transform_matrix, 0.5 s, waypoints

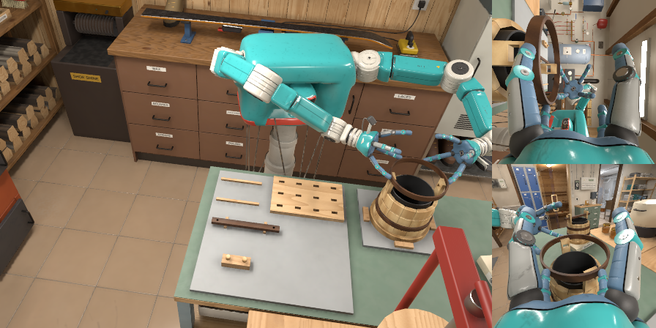R 506 234 272, 63 78 2, 54 -41 -73, 126, tips 0 -73 124, 73 0 123, 0 73 123, -73 0 123. L 528 376 267, 34 -94 0, 68 25 69, 126, tips 0 73 123, 73 0 123, 0 -73 123, -73 0 123. Base. Camera 1356 -360 1060, -72 10 -69, 10 99 5
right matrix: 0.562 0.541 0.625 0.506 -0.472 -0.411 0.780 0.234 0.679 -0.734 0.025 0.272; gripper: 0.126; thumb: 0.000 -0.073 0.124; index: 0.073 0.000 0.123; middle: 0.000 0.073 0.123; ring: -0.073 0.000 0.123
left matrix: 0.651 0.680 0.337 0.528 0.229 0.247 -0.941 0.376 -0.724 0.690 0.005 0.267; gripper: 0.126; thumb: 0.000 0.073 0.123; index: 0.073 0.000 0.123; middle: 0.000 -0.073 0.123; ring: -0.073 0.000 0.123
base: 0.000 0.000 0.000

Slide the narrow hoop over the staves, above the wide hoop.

right matrix: 0.567 0.544 0.618 0.506 -0.480 -0.392 0.785 0.236 0.669 -0.742 0.039 0.257; gripper: 0.117; thumb: 0.000 -0.072 0.123; index: 0.072 0.000 0.123; middle: 0.000 0.062 0.127; ring: -0.071 0.000 0.124
left matrix: 0.645 0.693 0.321 0.528 0.215 0.238 -0.947 0.371 -0.733 0.680 0.004 0.254; index: 0.060 0.000 0.127; middle: 0.000 -0.072 0.123
base: 0.000 0.000 0.001
